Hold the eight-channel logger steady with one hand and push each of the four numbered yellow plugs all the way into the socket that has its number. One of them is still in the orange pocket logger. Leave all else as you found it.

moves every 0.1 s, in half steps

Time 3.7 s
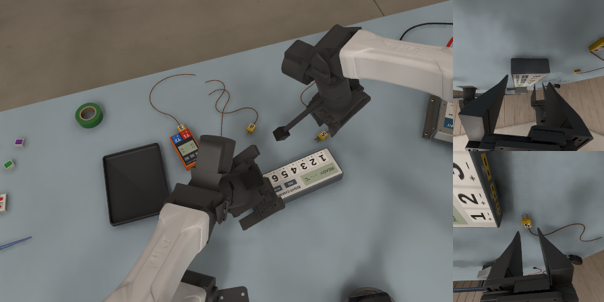C560 R542700378530594518446501584034 L499694336559570540459483590075

R503530496 L499510518497502495500
R502524498 L498512514489500494500
R504522499 L499514508479500490500
R505522497 L501512508478500488500
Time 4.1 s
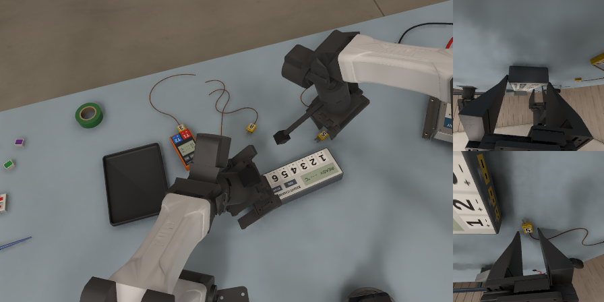C560 R542702378530594518446501584034 L499698337561571535459491591075

R505522497499498496466 L501510508478500486500
R505522497 L503506505484500489500
L502500500489498492496
R510522490 L504496499
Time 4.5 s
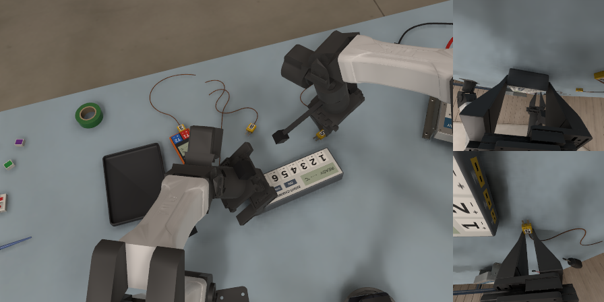C560 R541702378529594519446500584015 L499700337565571527458504591071

L503494496500500500487
R508516491 L500504490496500501500
R507508493497498495500 L495516481489498504500
R503484494498498498500 L492522474487498506500
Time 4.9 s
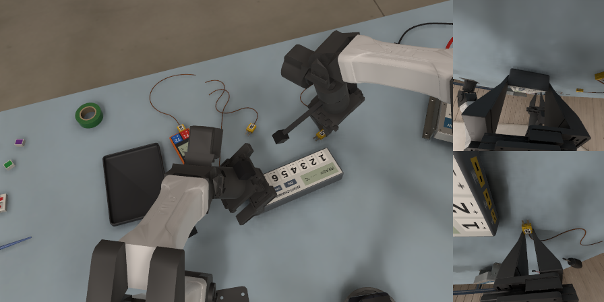C560 R541702378529594519445500584015 L499700337565571527459504591070

R501460496500498498500 L489526470482498507500
R500448498 L489528470
R498446502
R496458501
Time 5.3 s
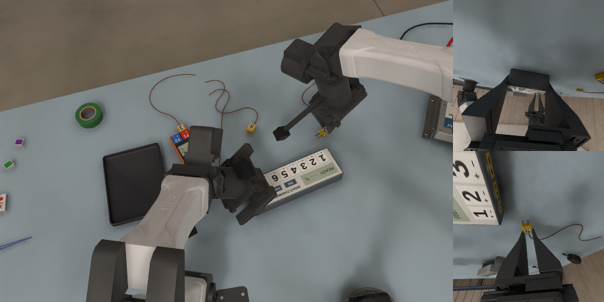C560 R542697377531594518445502584015 L499700337565571527459504591070

hold
hold
hold
R482474501503488507500
R466472496502474511500
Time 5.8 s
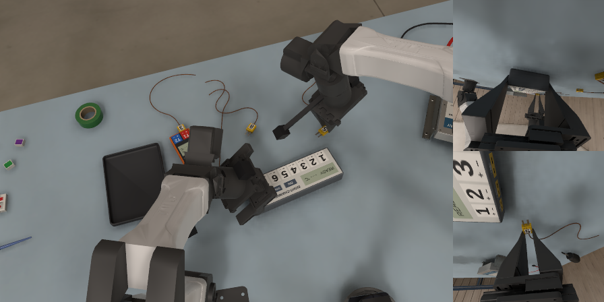C560 R541696377530594518444502583015 L499700337565571527459504591070

R447476488498450512500
R432482482496430511500
R419488477496414511500
R411498474497404508500
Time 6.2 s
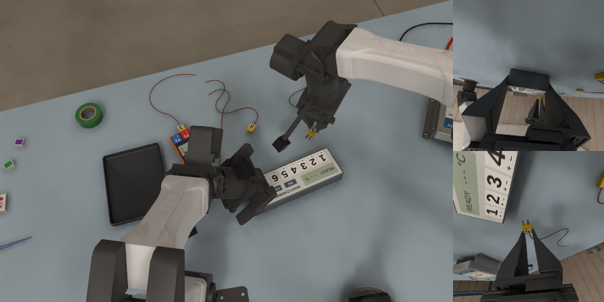C560 R531693374517596525418499558015 L499700337565571527459504591070

R408508471499400504500
R408514469502398502500
R414518468504400501500
R422522470506408501500
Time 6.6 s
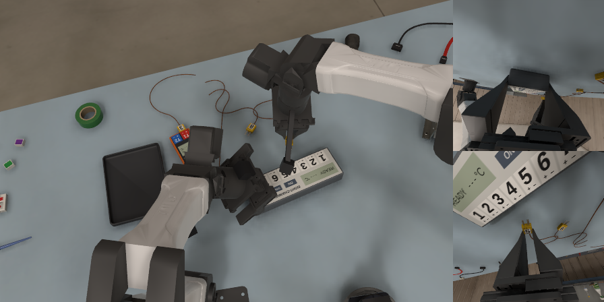C560 R517694369499596529400498502015 L499700337565571527459504591070

R443524469506428501500
R467522470504452501500
R484522475
R500520480500490498500
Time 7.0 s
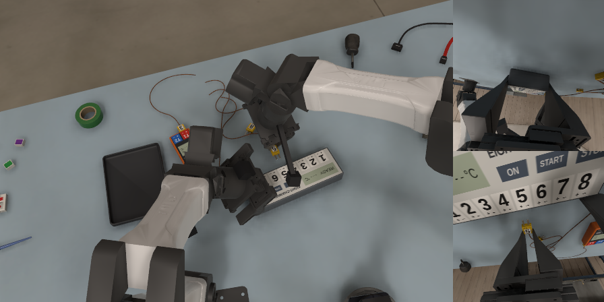C560 R510697365489595531405498470015 L499700337565571527459504591070

R500508488
hold
hold
R495490495
R494488491501496504500
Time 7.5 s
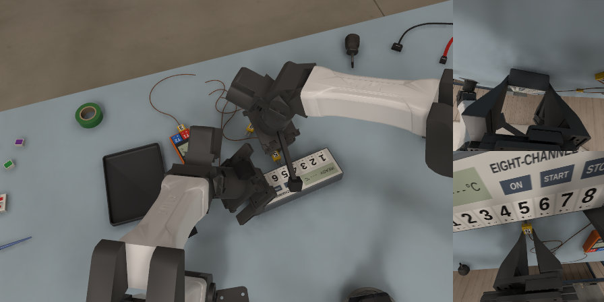C560 R511699364490595530405500469015 L499700337565571527459504591070

R492486490503496507500
R490484490503496507500
R491486492503496507500
hold
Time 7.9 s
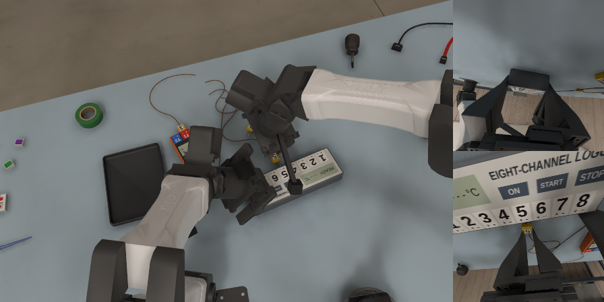C560 R510699362488595530405498468015 L499700337565571527459504591070

R494486497
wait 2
R495486495501498504500
R495486493501500504500
R496486489
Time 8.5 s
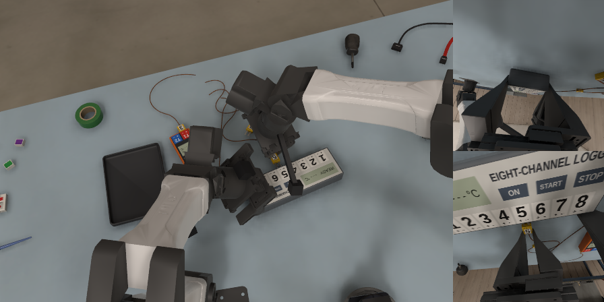C560 R510699362488594530405498468015 L499700337565571527459504591070

R499486486499498504500 L489528472484498507500
R503488482498498502500 L486526477486496508500
R508492479496498499500 L485522483488494508500
R510498477494498497500 L484520489490494508500
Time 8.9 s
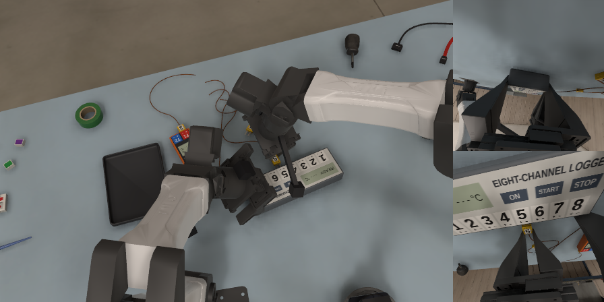C560 R510698361487594530405498468015 L499700337565571527458504591070

R513506472493498495500 L483518495494494509500
R517514471491498492500 L482516501496494509500
R520520469490498490500 L481512505498492510500
R520520467488498490500 L480510509
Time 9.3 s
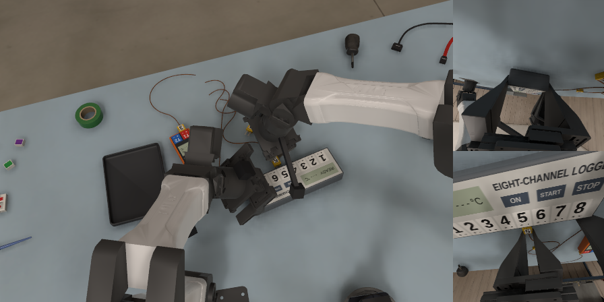C560 R510700360488595530405498468015 L499700337565571527458504591070

R521522465 L478510510500492510500
R523522461488496488500 L477508514502490511500
R524522458486496487500 L477506516
R524514458486496489500 L474506518504490513500
R522504455 L474506520
R522504455488496490500
hold
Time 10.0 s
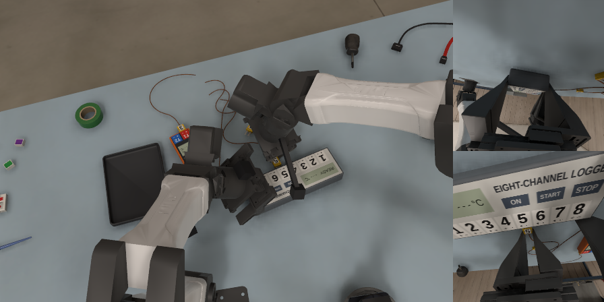C560 R511699360487595530406498467015 L499700337565571527458503591070

hold
R528502444486496487500 L465520514501486518500
R539502428482496485500 L453532512500482522500
R546508415477494480500 L442536518501480529500
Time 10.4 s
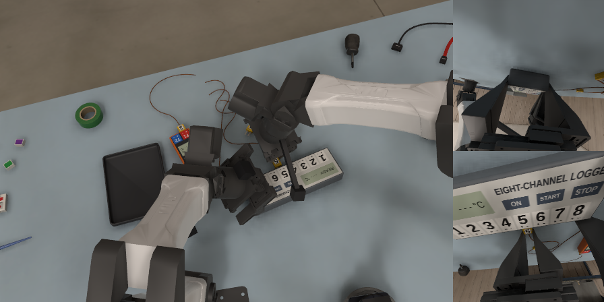C560 R511699359488594531405498468015 L498700337565571528458503591070

R552512404472490477500 L432538526504476533500
R558510395465488478500 L424536537508472536500
R564508383457488478500 L414536548511468541500
R578508358449484468500 L397532567518462548500
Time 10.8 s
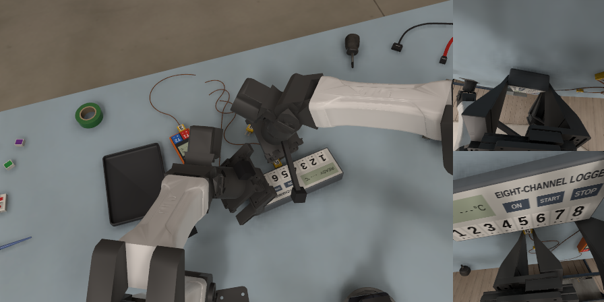C560 R512699358486594531405497468015 L498700337564571528457503590070

R596508330436480458500 L377526588526454558500
R611506302426478448500 L355518608535444565500
R625504281416476438500 L333510624541436575500
R633502270412478433500 L324508631543432577500
R636500266411482431500 L319506636547430580500
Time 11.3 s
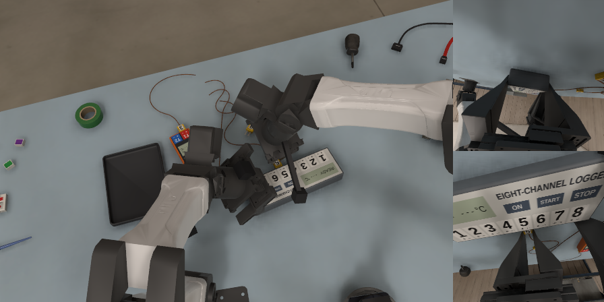C560 R513700357488595529406498467015 L498700338563572529456503590070

R631498280416484434500 L324506631545432579500
R625500291422486439500 L334506622543436575500
R606500320434486449500 L360510603537448566500
R581498354448486462500 L389516576527460554500
R550494401465490478500 L424520539515474539500
R523488449483494491500 L457520504504488523500
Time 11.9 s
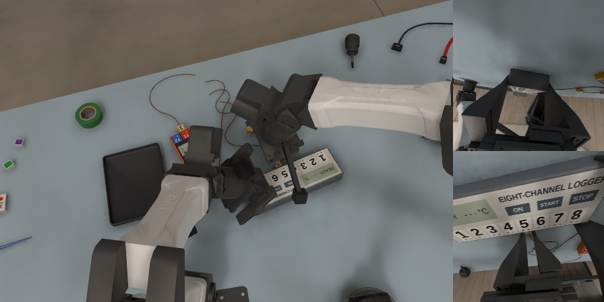C560 R512699357488595529405498467015 L498700338564571528457503590070

R503480484498498500500 L477520480494496513500
R490474512509502508500 L494518464487502506500
R488470522510504510500 L499520461485504503500
R487470526510504510500 L497522459483504503500
R485470526 L495522460
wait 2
R487478514507500507500 L496510477489500502500
R491488504505500505510 L496500491498500500510
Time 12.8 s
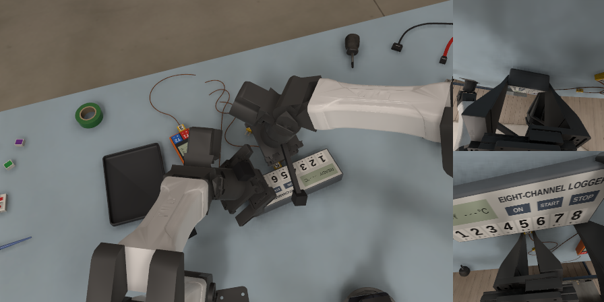C560 R511699358487594531405498468015 L499700336565571527459504591070

R496494499502498502506 L498492502502498498500
R501498494500498500500 L499488508504498499500
L500488510504500499500
R501492496
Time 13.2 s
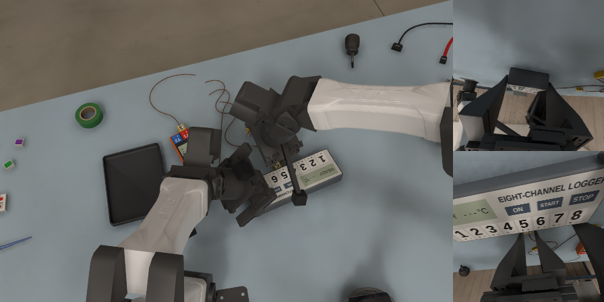C560 R511699357487594531405498468021 L499699337565570528458503591075

R498478500500500502500 L499484506
R497460504501500504500 L499476504500498500500
R508442512501502504500 L499466506495498503500
R524434523501504504500 L499460518491494506500
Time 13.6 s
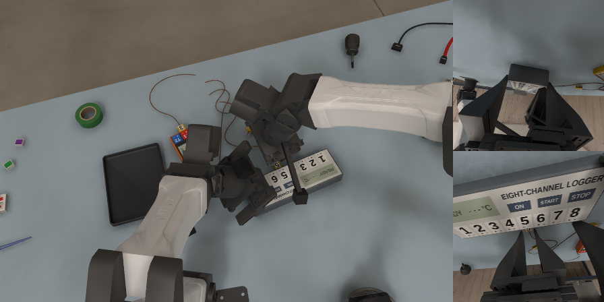C560 R512697358488594531405498468021 L499697337565571527458504591075

R556442539498510502500 L498462546488484510500
R581454555496514499513 L500466577485474516460
R600470565494518499500 L501478608485464518460
R608482566494518499500 L500488624489458518461
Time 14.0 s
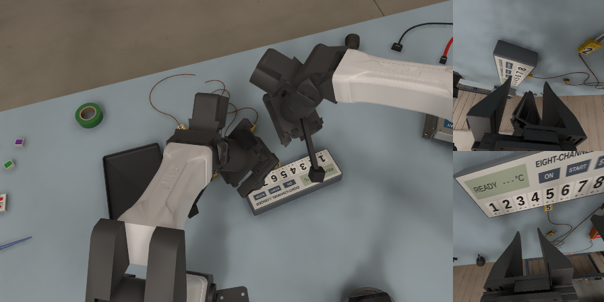C560 R523690367490595531403498476034 L498691348556578529446507584051

R610490567494520499500 L499500632491452517500
R610492567496520501500 L498504634495448515500
R604492565498522502500 L500508626498450514500
R598490562499520504500 L500514612498454512500
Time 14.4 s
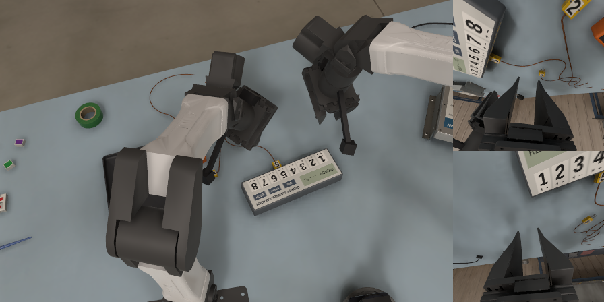C560 R542689378496596528401499488034 L498691369538584539424504564034

R576490552499516504500 L502524588498464510500
R554492538501512504500 L502532565497472508500
R533494522 L504532543495482505500
L505524529
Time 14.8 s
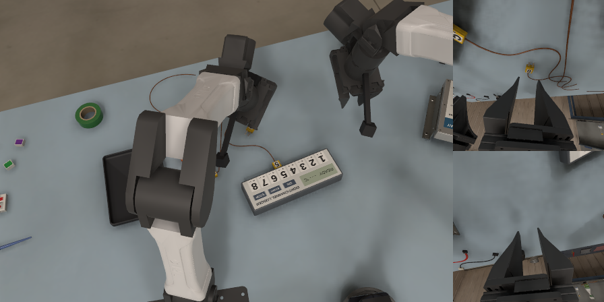C560 R553689386497596528400498497034 L497696380526587543413502549034

L505514519500494502500
hold
hold
hold
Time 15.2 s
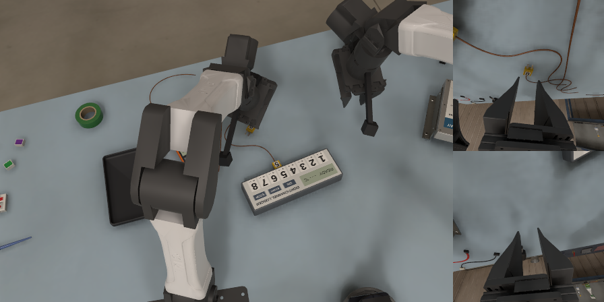C560 R553689386498596528400498498034 L497698382524587542412502547034

L506514503500502498500
L507528495496506499500
L507536493
L507538493498506500500
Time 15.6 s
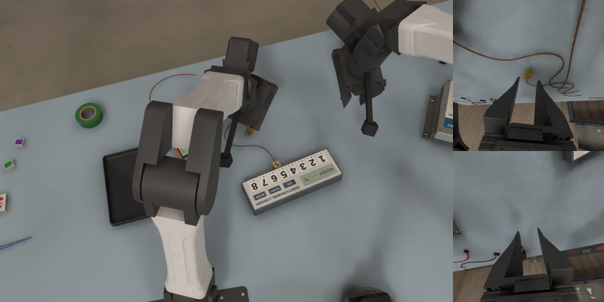C560 R553689386498596528400498498034 L498701382525588541413502549034

L507532495
L505526495
L503522496
L503520494498502500466
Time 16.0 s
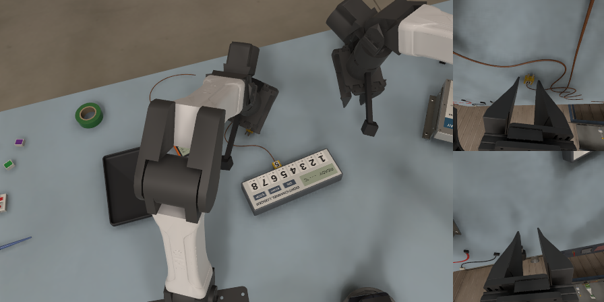C560 R553689386498596528400498498034 L498703381526587541413502550034

L505522495
L503524496498502500500
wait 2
L500520490
L499514492496502501500
L502488498500502500500
